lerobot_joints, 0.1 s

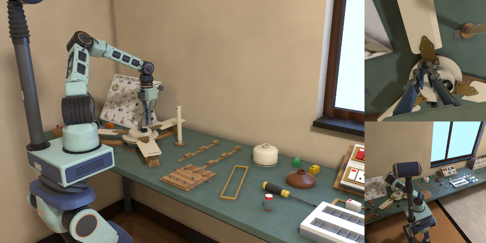R joints -57 51 -58 94 48 63 -15, 531 173 106, 0 0 -100, 0 -100 0, 10. Torso joints 321. Base. Camera -651 -1167 689, 69 65 -31, 67 -74 -3
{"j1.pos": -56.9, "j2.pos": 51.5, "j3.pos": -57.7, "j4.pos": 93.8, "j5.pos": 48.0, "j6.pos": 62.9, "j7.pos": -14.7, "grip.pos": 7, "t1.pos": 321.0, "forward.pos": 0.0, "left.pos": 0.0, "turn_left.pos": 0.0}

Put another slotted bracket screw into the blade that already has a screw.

{"j1.pos": -56.5, "j2.pos": 51.7, "j3.pos": -57.1, "j4.pos": 94.2, "j5.pos": 48.5, "j6.pos": 62.1, "j7.pos": -15.3, "grip.pos": 5, "t1.pos": 321.0, "forward.pos": 0.0, "left.pos": 0.0, "turn_left.pos": 0.0}
